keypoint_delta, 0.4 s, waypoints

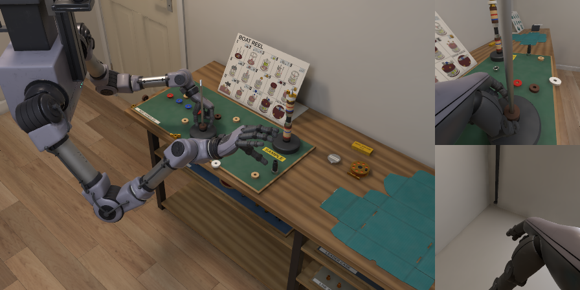R 129 874 992, 92 18 -35, 17 -98 -8, 96, tips 15 -12 123, 26 105 124, 5 106 125, -16 106 122, -40 102 103. L -80 1303 1636, -9 87 -48, -100 -6 8, 24, tips 15 -19 125, 23 -72 126, 5 -44 71, -11 -41 63, -27 -38 57. Base. Camera 1369, -1 66 75, 100 1 0

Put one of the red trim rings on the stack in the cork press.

Ri500500500r500500500 L502499508496500501505500500t500503500i500497500m500500503r500501502l500501502 B500500500
